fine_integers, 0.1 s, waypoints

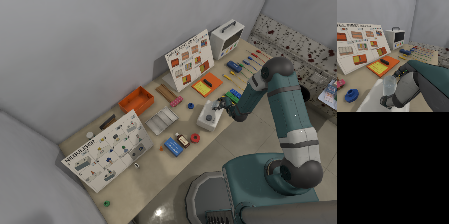R 562 84 918, 33 51 -80, 83 -56 -2, 36, tips 16 12 124, 16 82 125, 7 43 74. Base. Camera -32 446 1904, 50 -4 -87, -8 -100 1
56242,8351,91848,-23970,-12674,-7947,3557,1558,1191,12440,1567,8157,12534,650,4339,7381,0,0,0

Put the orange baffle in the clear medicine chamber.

54987,8186,95038,-24003,-12593,-7991,2906,1558,1691,12440,1567,7657,12534,651,4375,7342,2,0,-7
